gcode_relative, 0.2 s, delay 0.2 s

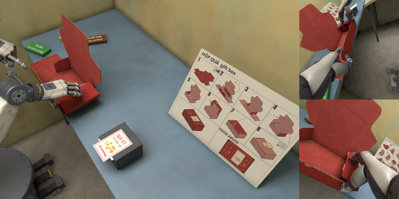R 561 -177 883, 22 13 -97, 95 18 24, 90, tips 15 -6 124, 21 99 125, 4 99 125, -12 100 121, -28 100 105. L 386 152 865, 1 -2 -100, -73 68 -2, 0, tips 38 -83 86, 27 -143 97, 6 -40 64, -9 -38 59, -18 -29 66. Camera 572 -894 1604, 30 58 -76, 89 -46 -1

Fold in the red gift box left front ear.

T1 G91 G1 X1.3 Y0.6 Z-4.4 A0.0 B0.0 C0.0 S89.6
T2 M100 (little) -0.2 -0.7 -1.1
